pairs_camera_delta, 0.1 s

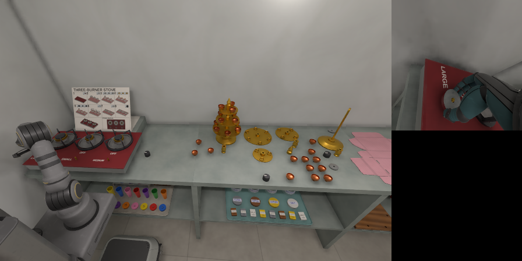R -905 152 1040, 5 78 63, -64 -45 62, 38, tips 12 14 104, 17 65 105, 3 64 105. Base. Camera 1678, -4 -79 -61

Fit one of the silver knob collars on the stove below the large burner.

position x=+1 y=+5 z=+5 grip=-15 thumb thumb_x=+1 thumb_y=+17 thumb_z=-3 index index_x=+0 index_y=-11 index_z=-2 middle middle_x=+0 middle_y=-6 middle_z=-1 | base forward=+0 left=+0 turn_left=+0.0
